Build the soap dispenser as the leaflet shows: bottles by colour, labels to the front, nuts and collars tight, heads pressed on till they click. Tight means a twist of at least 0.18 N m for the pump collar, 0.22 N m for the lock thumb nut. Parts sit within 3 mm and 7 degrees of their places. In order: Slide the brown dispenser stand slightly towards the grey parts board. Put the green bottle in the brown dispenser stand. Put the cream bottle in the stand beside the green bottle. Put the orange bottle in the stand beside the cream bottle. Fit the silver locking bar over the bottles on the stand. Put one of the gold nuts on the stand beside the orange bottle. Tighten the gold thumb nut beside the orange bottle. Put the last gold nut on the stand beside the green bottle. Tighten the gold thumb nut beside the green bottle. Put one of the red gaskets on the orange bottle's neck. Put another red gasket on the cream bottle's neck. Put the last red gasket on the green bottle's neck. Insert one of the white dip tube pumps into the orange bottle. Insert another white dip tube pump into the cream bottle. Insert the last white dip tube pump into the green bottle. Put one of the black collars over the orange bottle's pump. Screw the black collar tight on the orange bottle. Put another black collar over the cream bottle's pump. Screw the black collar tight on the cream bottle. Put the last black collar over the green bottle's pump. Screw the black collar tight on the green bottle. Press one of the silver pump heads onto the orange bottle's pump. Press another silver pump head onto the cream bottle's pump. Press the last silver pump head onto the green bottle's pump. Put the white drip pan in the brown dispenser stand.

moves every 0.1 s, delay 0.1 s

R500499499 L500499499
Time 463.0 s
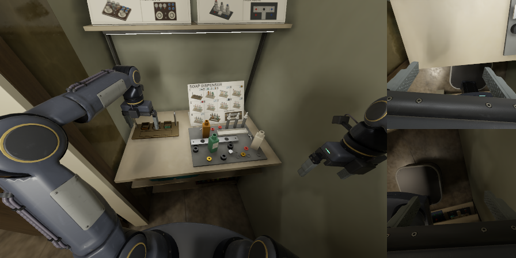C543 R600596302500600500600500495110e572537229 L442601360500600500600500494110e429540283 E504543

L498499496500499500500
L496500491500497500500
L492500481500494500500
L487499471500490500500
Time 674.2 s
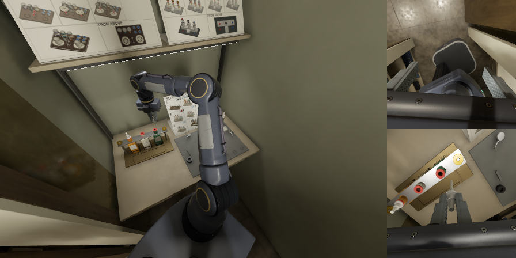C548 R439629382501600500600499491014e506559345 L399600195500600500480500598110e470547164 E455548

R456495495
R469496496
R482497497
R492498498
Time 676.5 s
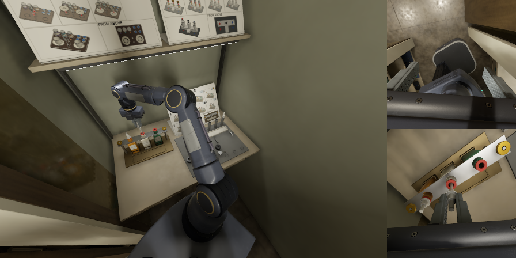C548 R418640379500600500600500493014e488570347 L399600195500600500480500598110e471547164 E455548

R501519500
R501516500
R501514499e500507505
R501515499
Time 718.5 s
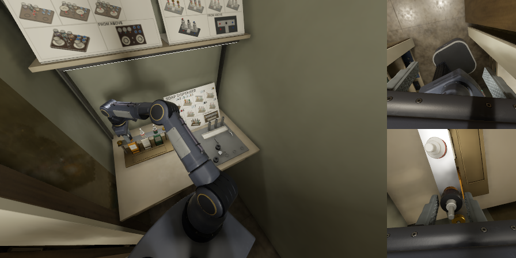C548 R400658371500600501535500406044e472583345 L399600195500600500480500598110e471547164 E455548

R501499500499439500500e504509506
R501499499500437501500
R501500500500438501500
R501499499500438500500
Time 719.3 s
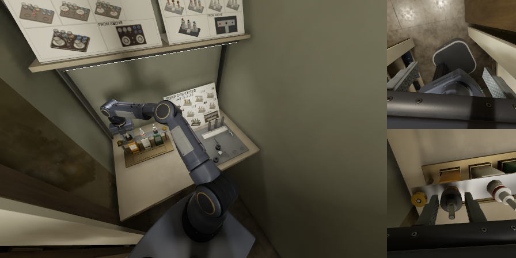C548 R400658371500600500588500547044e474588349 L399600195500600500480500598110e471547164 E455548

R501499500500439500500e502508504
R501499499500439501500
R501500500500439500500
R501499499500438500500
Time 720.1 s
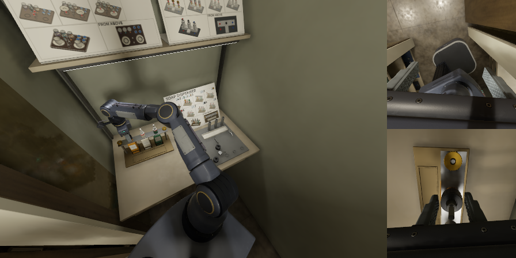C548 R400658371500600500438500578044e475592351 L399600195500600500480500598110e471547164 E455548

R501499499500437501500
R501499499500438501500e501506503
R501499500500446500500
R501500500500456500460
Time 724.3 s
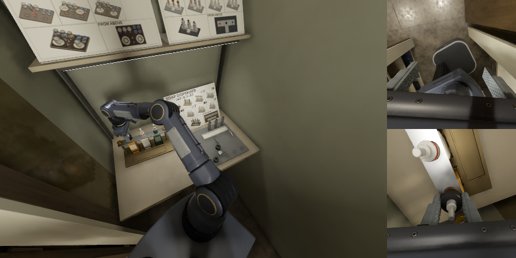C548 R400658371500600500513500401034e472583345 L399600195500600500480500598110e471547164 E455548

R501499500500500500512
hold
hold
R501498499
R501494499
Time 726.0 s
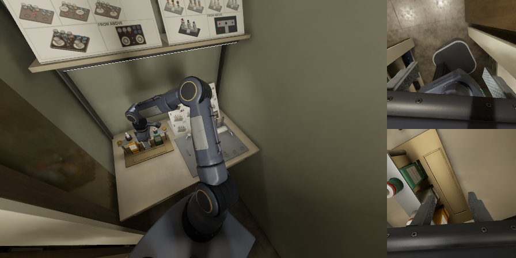C548 R436657360499600501512501401056e503560345 L399600195500600500480500598110e470547164 E455548

R564512484
R564513486
R563512488e535488484
R563512490
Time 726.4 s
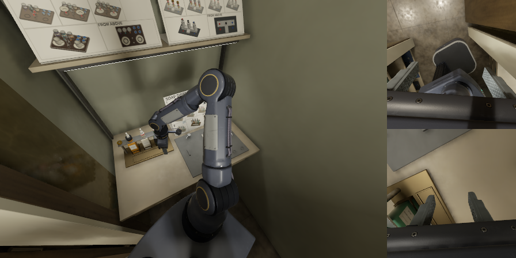C548 R462662354499600501512501401056e519551339 L399600195500600500480500598110e470547164 E455548

R564512492
R565513494
R563512495
R564513496
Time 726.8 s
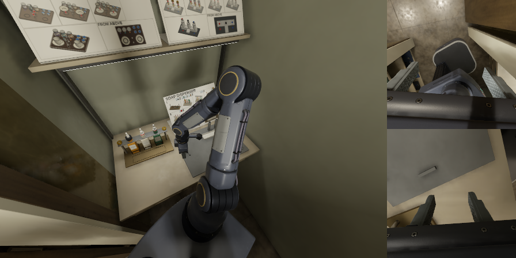C548 R491668351500600501512501401056e534546329 L399600195500600500480500598110e470547164 E455548

R564512498
R563512499
R562512499
R555511499
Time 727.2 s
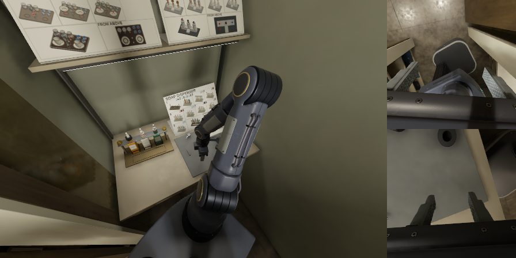C548 R514672351500600500512500401056e540545325 L399600195500600500480500598110e470547164 E455548

R546509499e517504496
R533506499
R520503499
R509501500
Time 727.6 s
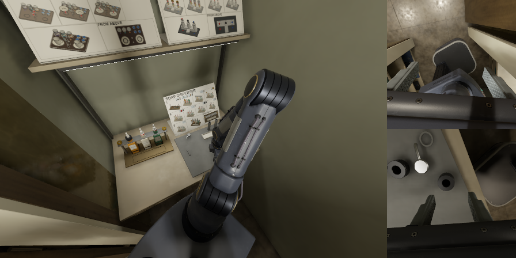C548 R534677351500600500512500401056e547546323 L399600195500600500480500598110e470547164 E455548

hold
hold
hold
hold
hold
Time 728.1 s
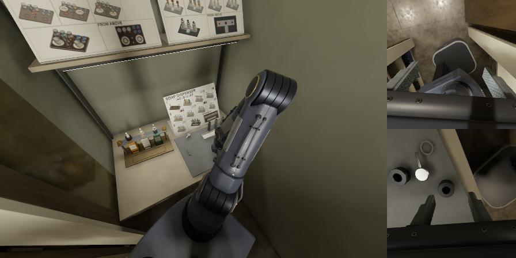C548 R536677351500600500512500401056e547546323 L399600195500600500480500598110e470547164 E455548

R498500500
hold
hold
hold
R500502503
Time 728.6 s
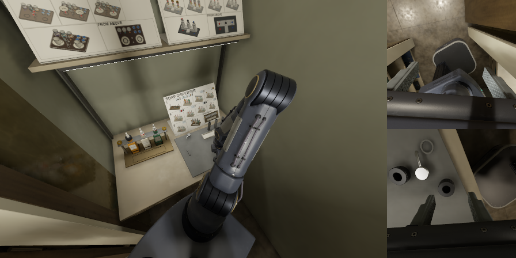C548 R535677351500600500513500401056e547546323 L399600195500600500480500598110e470547164 E455548

R500505506
R500514507499499500500
R500522505
R500525502
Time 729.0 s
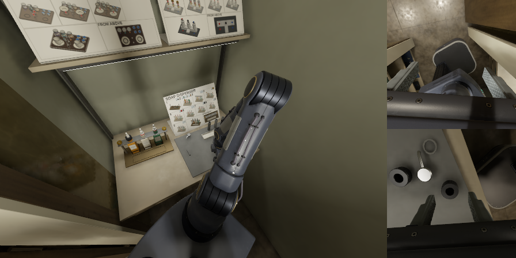C548 R535681353500600499513499401056e548548327 L399600195500600500480500598110e470547164 E455548

R500522501
R500516500
R500510499
R500505499
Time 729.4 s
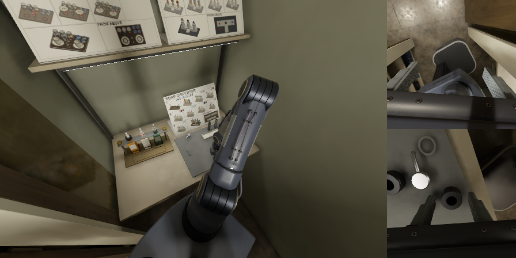C548 R535690354500600499513499401056e547556337 L399600195500600500480500598110e470547164 E455548

hold
hold
R500499500501500500460
R500499500500500500460
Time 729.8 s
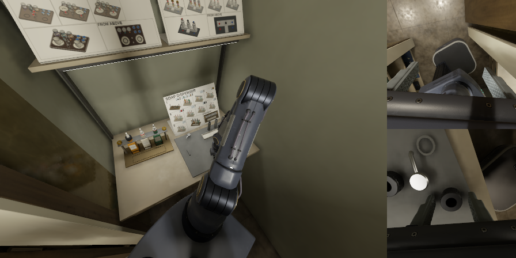C548 R535690354500600499513499401056e546556337 L399600195500600500480500598110e470547164 E455548

R500499500500500500460
hold
R500500499500500500460
hold
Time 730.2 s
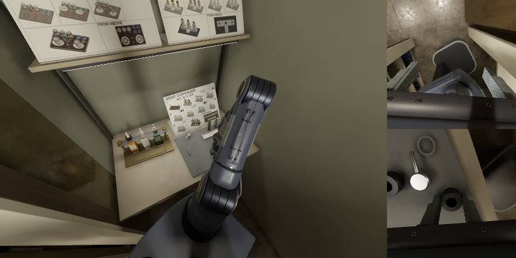C548 R535690354500600500513500401034e546556337 L399600195500600500480500598110e470547164 E455548

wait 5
R500494500
R499489500500499500500
R495486501500493500500
R488486502500485500500
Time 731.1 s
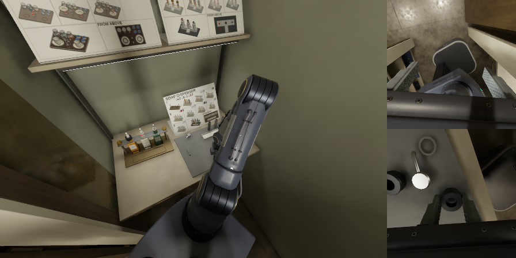C548 R535688354500600500514500401034e547554335 L399600195500600500480500598110e470547164 E455548

R479484505500474500500
R472482506500465501500e500494492
R468482507500460501500e501496494
R466483508500457501500e499498498
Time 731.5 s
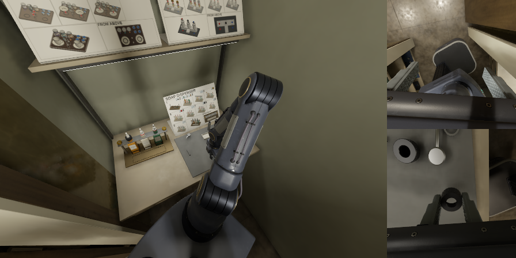C548 R527682355500600500545500411034e546551332 L399600195500600500480500598110e470547164 E455548

R465484509500456500500e497500501
R465484509500455500500e497501503
R464485508500455500500e497503505
R464485508500455501500e497504508
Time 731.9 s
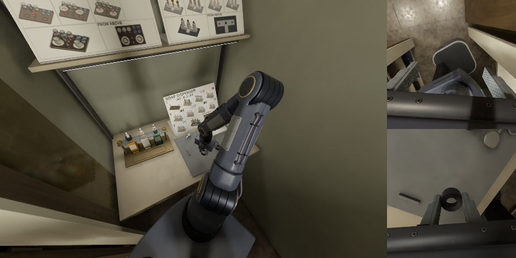C548 R513675359500600500589500454034e546551331 L399600195500600500480500598110e470547164 E455548

R465486508500456501500e497506509
R465486508500456501500e497507511
R464485508500455500500e496509512
R465485508500455500500e495510514
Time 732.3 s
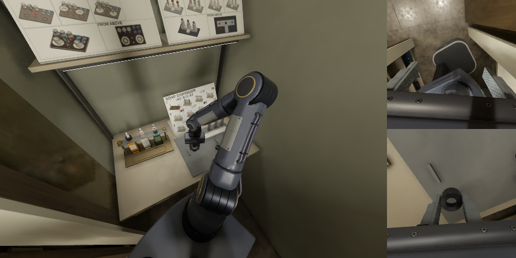C548 R499669362500600500599500516034e544553335 L399600195500600500480500598110e470547164 E455548

R466486508500455500500e495511515
R465486508500454501500e494513517
R464485508500454501500e492514517
R465485508500456501500e490515517
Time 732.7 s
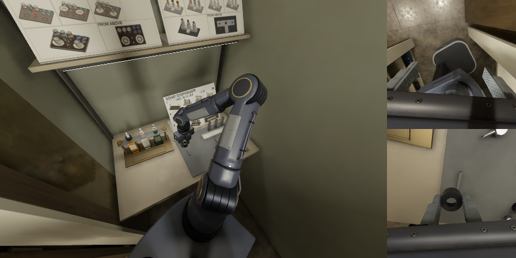C548 R482663365500600499563500578034e541559343 L399600195500600500480500598110e470547164 E455548

R464485508501455500500e488516518
R464485508501454500500
R465486507500455501500
R465485507500455501500
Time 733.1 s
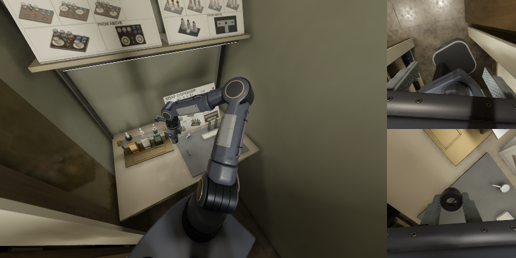C548 R467656369500600500504500600034e535566350 L399600195500600500480500598110e470547164 E455548

R466486507501456500500e481518516
R464485508501454500500
R465485508500455501500
R465485507500455501500
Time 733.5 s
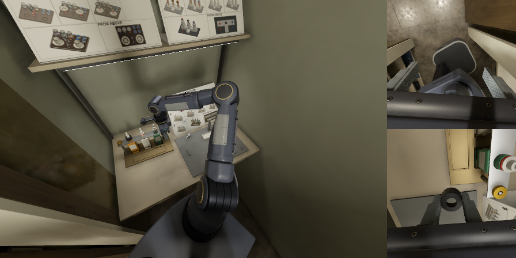C548 R455651371500600500450500587034e528571355 L399600195500600500480500598110e470547164 E455548

R465485507501454501500e472517511
R465485507501454501500e469518510
R466485508500456500500e468516506
R465485507500455500500e465514503
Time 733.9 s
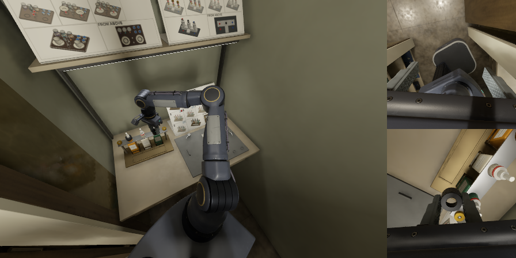C548 R440645374500600500408500540034e517578359 L399600195500600500480500598110e470547164 E455548

R465485507501455501500e464512501
R466485507501456501500e464511499
R470487506500461501500
R474489505500466501500
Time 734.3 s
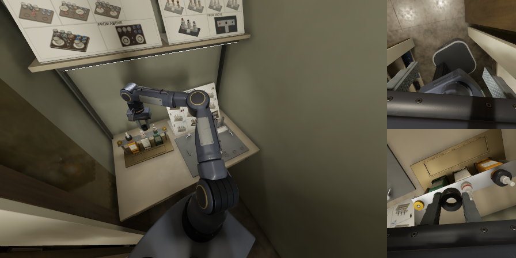C548 R426639377500600499402500478034e502584359 L399600195500600500480500598110e471547164 E455548

R482492504501475501500
R490494502501485500500
R496497500500493500500
hold
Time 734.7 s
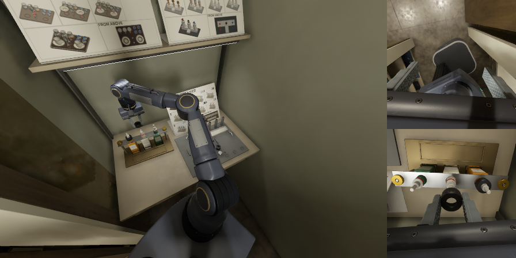C548 R417636379500600499418500443034e492586357 L399600195500600500480500598110e471547164 E455548

hold
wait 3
R502499499
hold
R502499499
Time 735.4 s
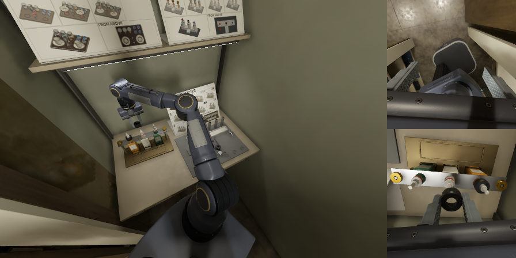C548 R417636379500600499418499443034e493586357 L399600195500600500480500598110e471547164 E455548

hold
hold
R501504500501500500500
R502511500501501500500
R502520501
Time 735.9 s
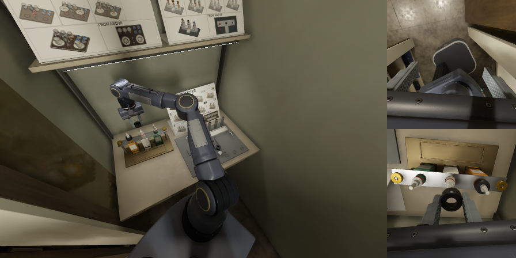C548 R418637379500600500418499443034e493586357 L399600195500600500480500598110e471547164 E455548

R502525501500501500500
R501527501e502514505
R501526500e503515505
R501521499e502512504
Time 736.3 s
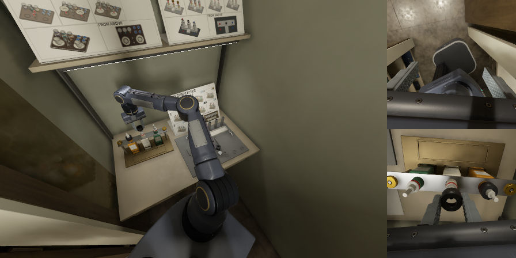C548 R418646379500600500417500444034e494590359 L399600195500600500480500598110e471547164 E455548

R501513499e501507502
R501508499
R501506500
R501506500
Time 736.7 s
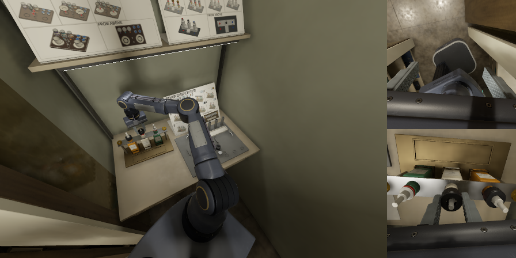C548 R418653379500600500417500444034e494593360 L399600195500600500480500598110e471547164 E455548

R500506500
R500505499
R500504499
R501503499
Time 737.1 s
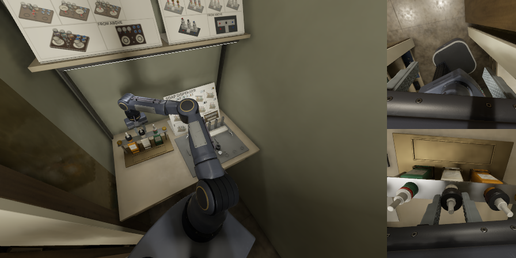C548 R418655379500600500417500444034e494594360 L399600195500600500480500598110e471547164 E455548

hold
hold
R501501499500518500500
R501500499500536500500
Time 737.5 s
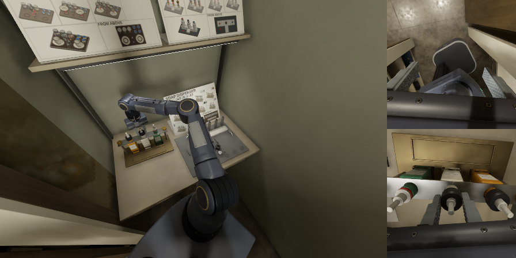C548 R418656379500600500417500444034e494594361 L399600195500600500480500598110e470547164 E455548

R501500499500551499500e499498499
R501500499500558499500
R501500500500562500500
R501500499500562500500e499494498
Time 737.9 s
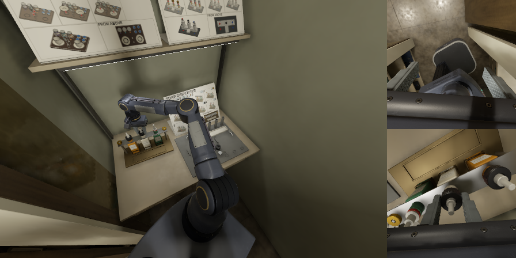C548 R418656379500600500400500505034e494593360 L399600195500600500480500598110e470547164 E455548

R501500499500564499500
R500500499500563499500
R500500499500564500500e497493497
R500500499500562500500
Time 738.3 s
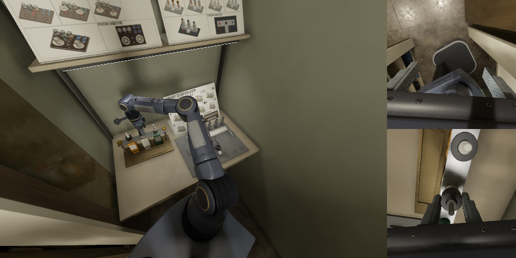C548 R418656379500600501441499581034e493589359 L399600195500600500480500598110e470547164 E455548

R500501499499562500500e498496498
R500501500499564500500
R500501500500565500500
R500501500500563500500e497495497
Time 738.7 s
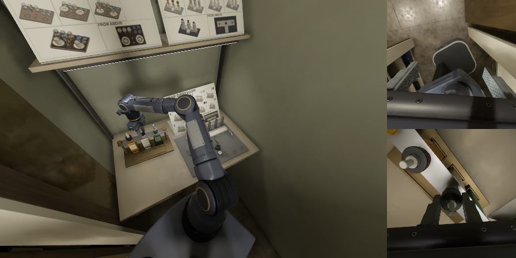C548 R418656379500600500536500593034e492586357 L399600195500600500480500598110e470547164 E455548

R500501500500564500500
R500501500500563500500
R500501500500564500500e497493496
R500501500500564501500
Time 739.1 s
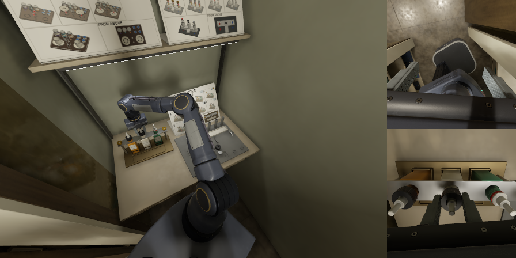C548 R418656379500600500595500530034e491583356 L399600195500600500480500598110e470547164 E455548

R500501500500563501500
R500501500500564500500e496493495
R501501501500564500500
R501501501500563500500
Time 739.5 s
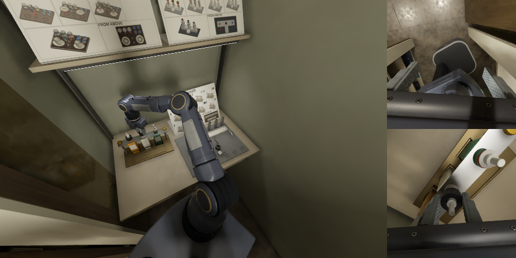C548 R417656379500600500584500445034e489580354 L399600195500600500480500598110e470547164 E455548

R501501500500564500500e496493494
R501501500501563500500
R501501500500556500500
R501501500500546500515e497495496
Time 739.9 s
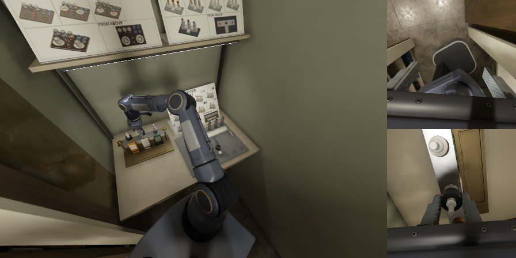C548 R417656379500600500520500402034e488577351 L399600195500600500480500598110e470547164 E455548

R501501500500528500509
hold
hold
hold
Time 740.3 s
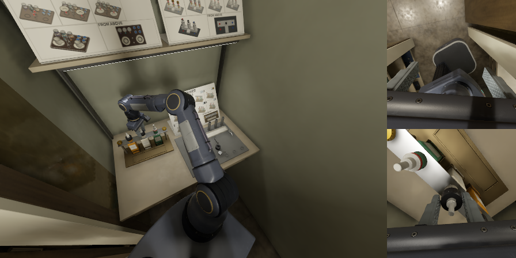C548 R417657379500600500477500403045e487576350 L399600195500600500480500598110e471547164 E455548

hold
hold
hold
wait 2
R501499500500484500500
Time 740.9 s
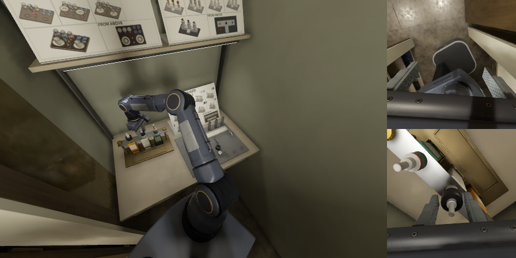C548 R418657379500600500478500403043e487576350 L399600195500600500480500598110e471547164 E455548

R501499499500466500500
R501499499500452500500
R501499499500445501500e506508507
R501499500500440501500
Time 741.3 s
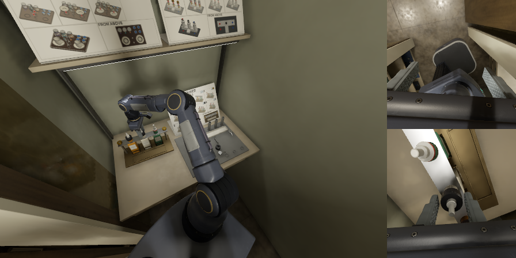C548 R418657379500600500528500404043e489578352 L399600195500600500480500598110e471547164 E455548

R501500500500441500500
R501500499500441500500e503510506
R501500499500440500500
R501499500500440500500
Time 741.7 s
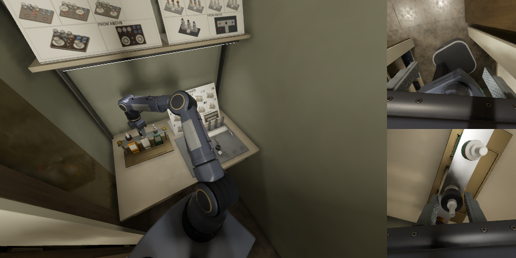C548 R418656379500600500590500457043e490581354 L399600195500600500480500598110e471547164 E455548

R501499500500440500500e503508505
R501499499500439501500
R501500499500440501500
R501499500500441500500e502509504
